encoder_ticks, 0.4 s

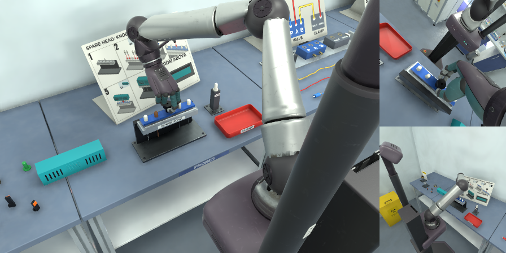R joints 21 54 59 77 -32 101 -152, 499 80 1032, 10 2 -99, -98 -19 -11, 26, tips 15 26 124, 25 66 126, 6 68 126, -10 43 56, -22 42 51. Torso joints 727. Base. Camera -160 380 1657, 61 -35 -71, -49 -87 1
2288,2662,2719,2930,1687,3198,319,26,15,26,124,25,66,126,6,68,126,-10,43,56,-22,42,51,727,0,0,2048

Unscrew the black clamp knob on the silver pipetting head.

2401,2579,2665,3015,1931,2923,788,39,15,20,124,24,73,125,6,75,125,-10,41,62,-21,39,56,727,0,0,2048
